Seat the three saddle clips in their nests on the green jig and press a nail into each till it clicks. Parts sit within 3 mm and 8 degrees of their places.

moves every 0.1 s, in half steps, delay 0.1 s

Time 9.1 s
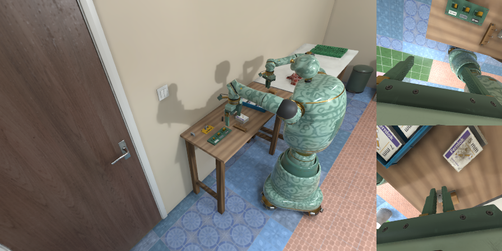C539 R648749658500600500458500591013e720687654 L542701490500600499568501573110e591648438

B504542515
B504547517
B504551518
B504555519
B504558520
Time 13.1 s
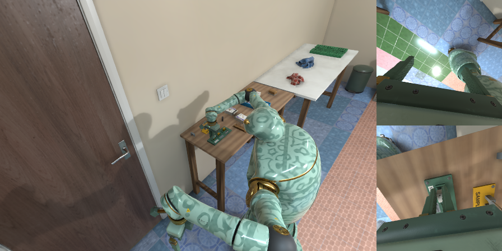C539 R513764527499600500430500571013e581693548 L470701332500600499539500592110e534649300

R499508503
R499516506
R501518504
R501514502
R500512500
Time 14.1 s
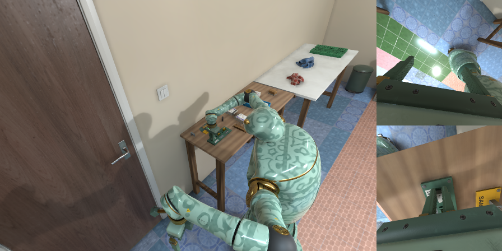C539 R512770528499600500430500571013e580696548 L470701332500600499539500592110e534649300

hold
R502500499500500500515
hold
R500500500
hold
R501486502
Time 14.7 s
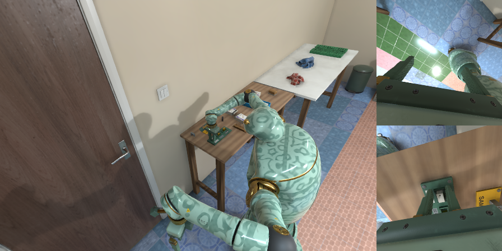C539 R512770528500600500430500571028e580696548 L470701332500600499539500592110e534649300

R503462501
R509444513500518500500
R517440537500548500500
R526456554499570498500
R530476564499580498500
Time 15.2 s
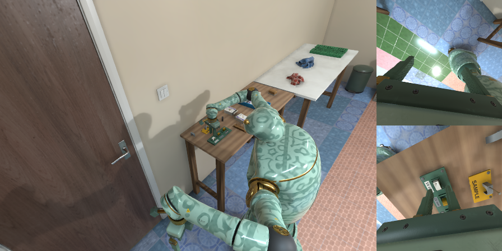C539 R515759533499600500447500585028e584692548 L470701332500600499539500592110e534649300

R531490566499584498500
R531498566502584499500
R531500566502584499500
R531500566502584499500
R533500564499584498500e526500500
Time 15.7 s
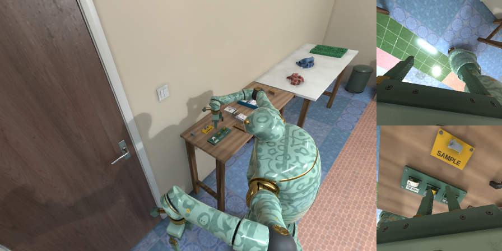C539 R523757551500600500522501598028e594694549 L470701332500600500539500592110e534649300

R531500566500584500500
R531498566502586499500
R531500566502586499500
R531500566500584500500
R531498566500584500500
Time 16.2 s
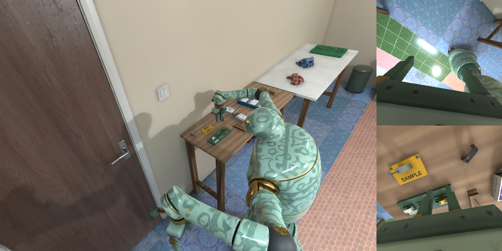C539 R531757568500600500584501554028e601695549 L470701332500600499539500592110e534648300

R530502564501582497500
R529510562501580497500
R524522551502568499500
R518534534501544502500
R508532516501520502500
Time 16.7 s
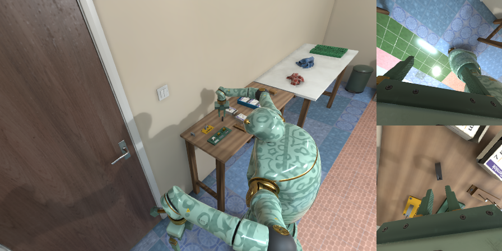C539 R539760583500600500599500488028e602697549 L470701332500600499539500592110e534648300

R503516505502508499500
R500502500
hold
hold
R501514502500496500500
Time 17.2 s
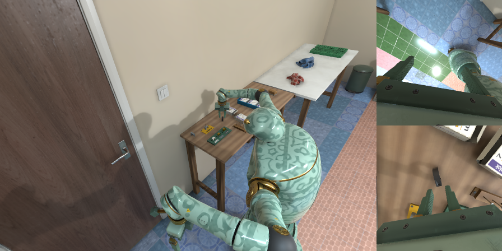C539 R539764585500600500598500482028e601698549 L470701332500600499539500592110e534648300

R503530505
R504536502
R501530502
R500516500
hold
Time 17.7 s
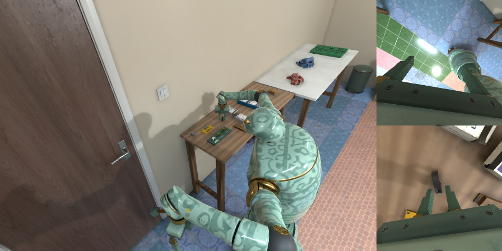C539 R540771585500600500599500483028e600700549 L470701332500600499539500592110e534648300

hold
R502500499500500500472
hold
hold
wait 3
R500472500
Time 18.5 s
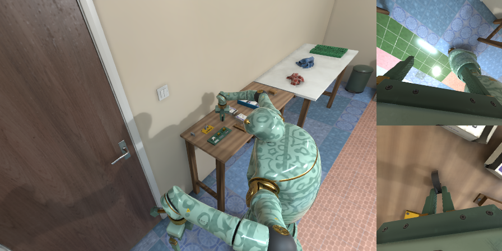C539 R540771585500600500599500483013e600700549 L470701332500600499539500592110e534648300

R501446497
R498424482500508500500
R497420466500516500500
R493440447500526500500
R492466433499532498500
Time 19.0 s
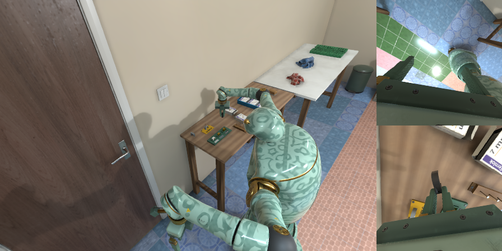C539 R539757582500600501598500478013e603697549 L470701332500600499539500592110e534648300

R490484427497536499500
R489494426497536499500
R489498426499536498500e507496500
R489500426500536500500e504496499
R490506427498536501500e500498500
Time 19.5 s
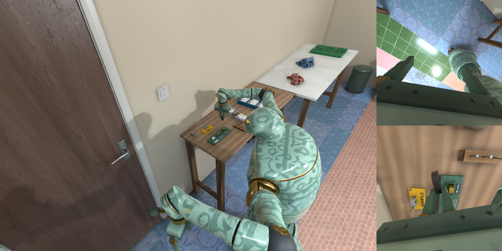C539 R536752564500600500586500449013e607696548 L470701332500600499539500592110e534648300

R491516432497534499500
R492528452497524499500
R496536472500512500500
R499526488500506500500
hold
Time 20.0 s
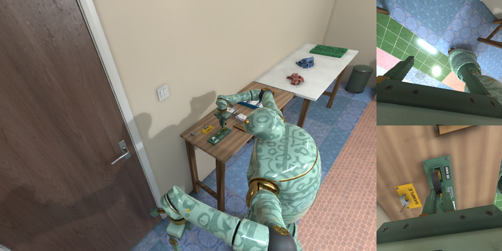C539 R534758549500600500571500429013e606696549 L470701332500600499539500592110e534648300

hold
R500498500
R500500500
R500512500500498500500
R500526500
R498528501
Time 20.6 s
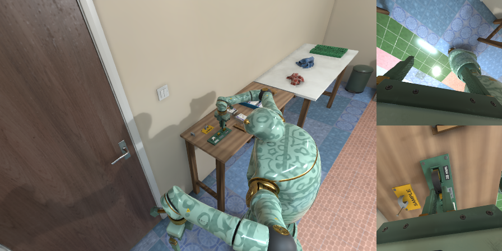C539 R534760549500600500570500429013e606697549 L470701332500600499539500592110e534648300

R500524500
R500520500
R502518499
R500514500
R500508500
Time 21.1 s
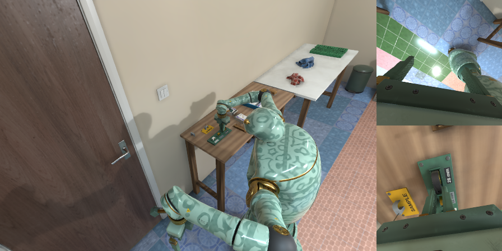C539 R534766549500600500571500429013e605698549 L470701332500600499539500592110e534648300

R500504500
hold
hold
hold
R502498499500500500515
hold
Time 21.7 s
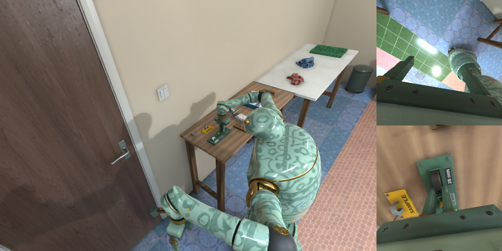C539 R534768549500600500571500429013e605699549 L470701332500600499539500592110e534648300

hold
hold
R498484501
R496458501500502500500
R472446502501520502500
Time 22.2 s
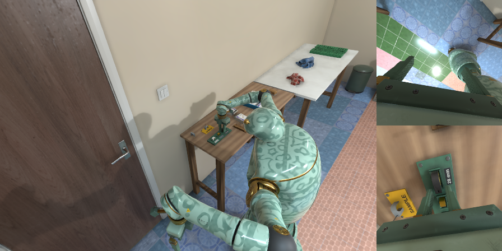C539 R534767549500600500571500429028e605698549 L470701332500600499539500592110e534648300

R433452504501548502500
R403470506501568502500
R391486505501578502500e395492497
R389496506501580502500
R387498507502580503500
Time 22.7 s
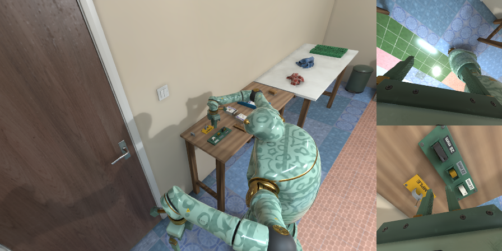C539 R516757550499600501533501406028e588696549 L470701332500600499539501592110e534648300

R387500507501580504500
R387502507502582506500
R395504507503576505500
R406510507503564505500e405542450
R418516506502556506500e412568443
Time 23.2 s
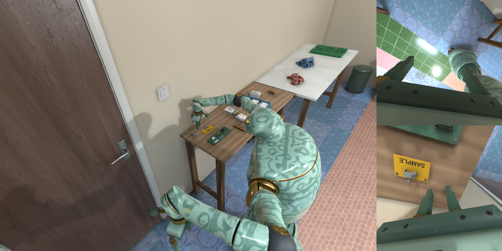C539 R487757552498600502462501408028e560698541 L470701332500600499539501592110e534648300

R443534504499544503500e431570443
R469544504501528502500e456554455
R488536503501512502500e479532476
Re494514492
hold
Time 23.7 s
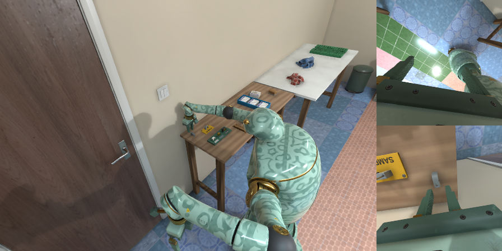C539 R473765552497600503434500425028e544712528 L470701332500600499539500592110e534648300

hold
R501514504
R503530508
R502536506
R501530504
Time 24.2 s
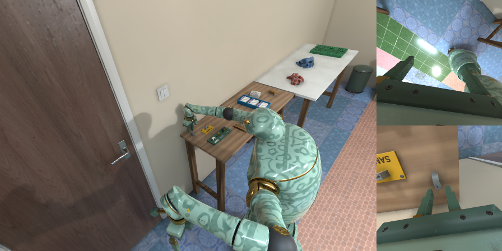C539 R473768553496600503434500425028e544714527 L470701332500600499539500592110e534648300

R500516500
hold
hold
R503500501500502500472
hold
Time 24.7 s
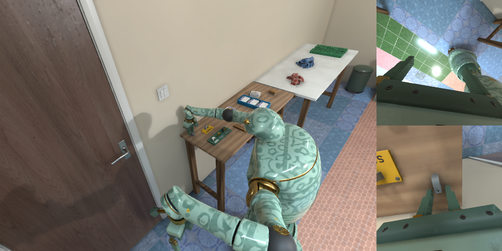C539 R473772554496600503434500425028e543715526 L470701332500600499539500592110e534648300

hold
hold
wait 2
R500468500
R504438499500496500500
R524418493500478500500
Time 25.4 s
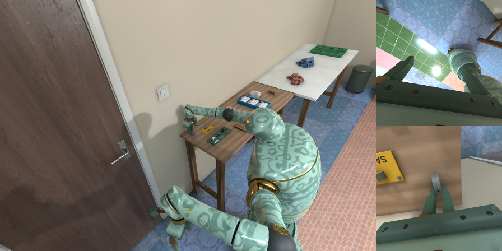C539 R473768554496600504433500425013e543715527 L470701332500600499539500592110e534648300

R551420483499456498500
R577442475499434498500
R594468469498422497500
R600488467498416497500
R600496467498414497500
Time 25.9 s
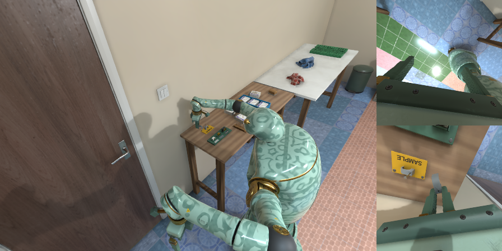C539 R490753548495600502478501402013e561709540 L470701332500600500539500592110e534648300

R600500467497414499500
R599502465497414499500
R598510466497414499500
R593522470497420499500
R567534477498442501500
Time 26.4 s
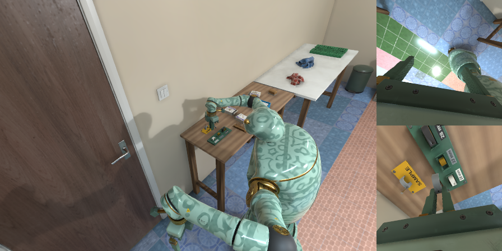C539 R516755540496600498553500415013e587707548 L470701332500600500539500592110e534648300

R539542486498466501500
R516530494
R504510499500496500500
hold
hold
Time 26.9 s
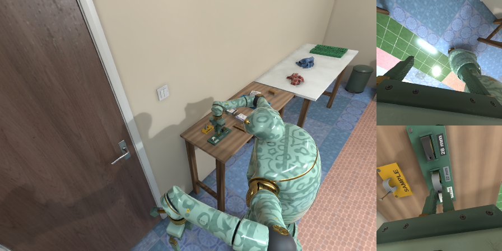C539 R523761538496600496570500429013e597707549 L470701332500600499539500592110e534648300

R500512500
R497526499
R497526499
R500520500500500500500
R503516501
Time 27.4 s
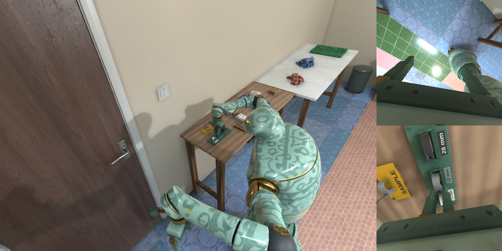C539 R522766538496600496570500429013e596709548 L470701332500600499539500592110e534648300

R500514500
R500512500
R502510499
hold
hold
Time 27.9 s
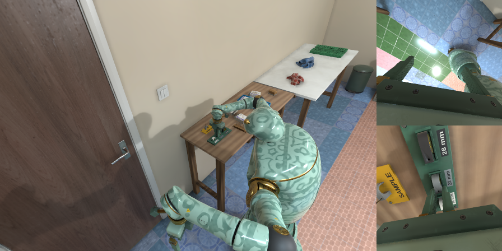C539 R523769538496600496570500429013e596710548 L470701332500600499539500592110e534648300

R500500500500500500515
hold
hold
hold
R500494500
R503472501
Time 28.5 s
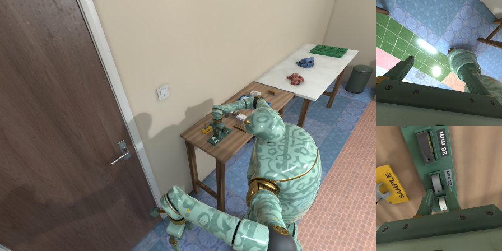C539 R523769538496600496570500429028e596710548 L470701332500600499539500592110e534648300

R511448505
R536442522
R564450539502500499500
R584468550
R591486555502500496491
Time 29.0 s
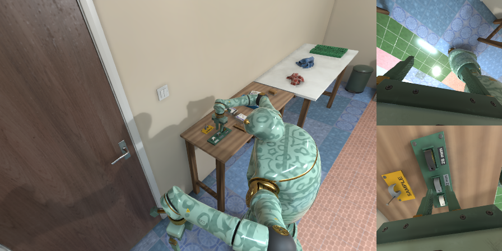C539 R530758542496600497570500429028e604704548 L470701332500600499539500592110e534648300

R594496555
R592500556502500496500
R591500555
R587500552503502498500
R567508540
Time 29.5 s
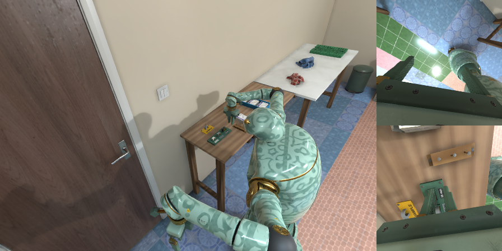C539 R554757557499600499570500429019e625694543 L470701332500600500539500592110e534648300

R544514526e523492487
R522512514501500497500
hold
hold
hold
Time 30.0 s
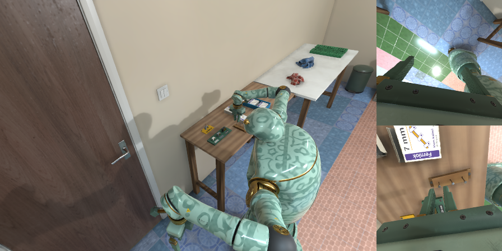C539 R564759563500600500570500428019e631691540 L470701332500600499539500592110e534649300

R503512501
R503524505
R503528505
R501522502
R500512500
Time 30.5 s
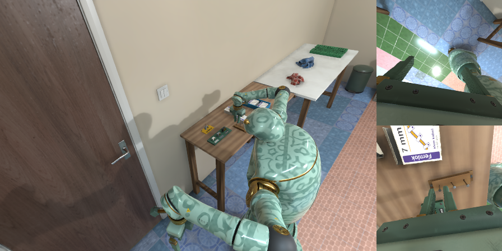C539 R565763564500600500570500429019e631691540 L470701332500600499539500592110e534649300

hold
hold
R502500499500500500481
hold
hold
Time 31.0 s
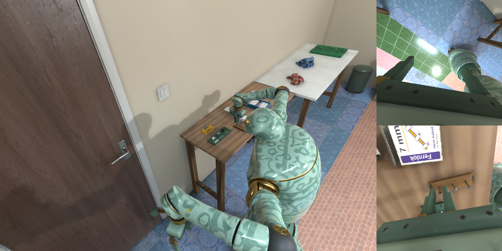C539 R565765564500600500570500428005e631692541 L470701332500600499539500592110e534649300

hold
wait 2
R500476500
R498452497
R484436487
R465434475
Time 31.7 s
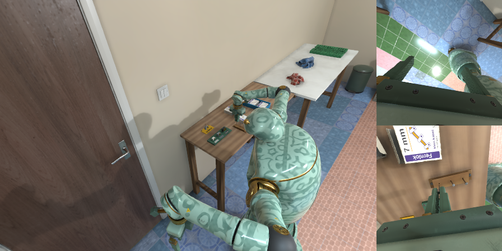C539 R564758563500600500570500428005e631691540 L470701332500600499539500592110e534649300

R442448459
R425466449
R416480443
R414490442
R413496440
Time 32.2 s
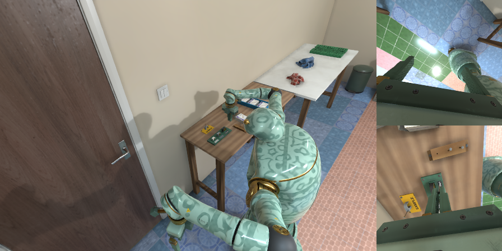C539 R547748551500600500570500428005e621696545 L470701332500600499539501592110e534649300

R413498440e408534517
R414500439
R415502441
R419512443
R425522449
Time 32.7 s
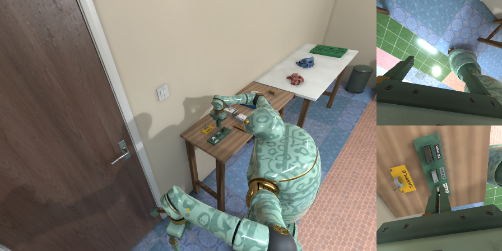C539 R524748536500600500570500428005e596705549 L470701332500600499539501592110e534648300

R447532463
R472536480
R493526493
hold
hold
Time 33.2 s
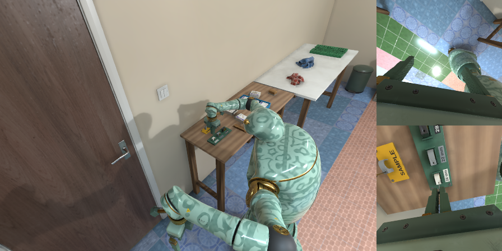C539 R514756529500600500570500428005e583711547 L470701332500600499539500592110e534649300

R500498500500498500500
hold
hold
R500504500506500494500
R498508501508500487500
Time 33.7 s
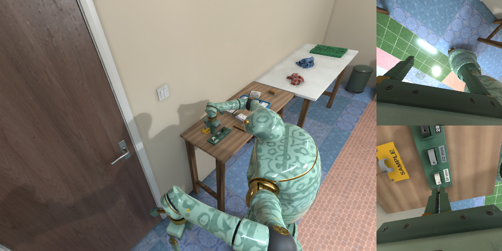C539 R514755529500600500570500429005e583711547 L470701332500600499539500592110e534649300

R496510501
R498512501
R503514501
R503514501
R500516500
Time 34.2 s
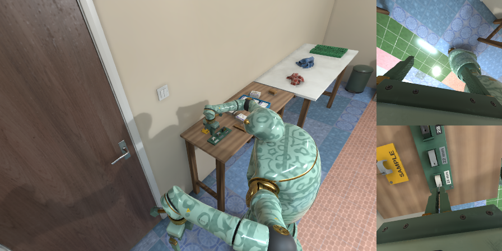C539 R514759529506600503570498429005e580711546 L470701332500600499539500592110e534649300

R500518500
R500522500
R500524500
R500520500
hold
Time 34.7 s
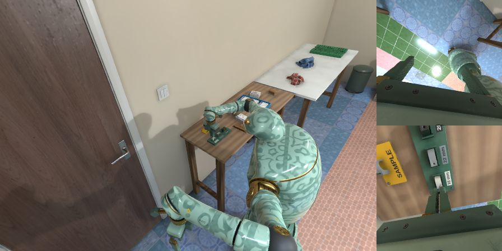C539 R513762529505600504570499429005e580713546 L470701332500600500539500592110e534648300

hold
hold
R503510501
R503504501501500497514
R503502501
hold
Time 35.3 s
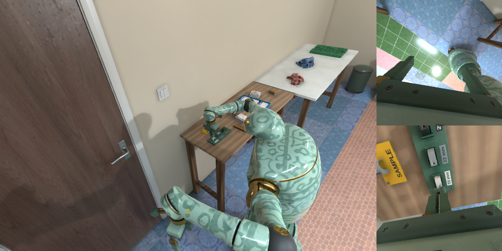C539 R513762529506600504570499429014e580713546 L470701332500600499539500592110e534649300

hold
R503494501
R505472504
R516452509
R549456523499500503500
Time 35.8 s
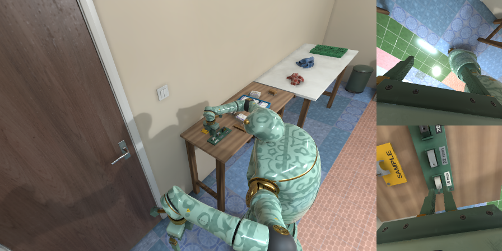C539 R514760529506600504570498429019e580712546 L470701332500600499539500592110e534649300

R581476540498500504500
R600492549
R602498550497500502500
R600498549497500502500
R600498549
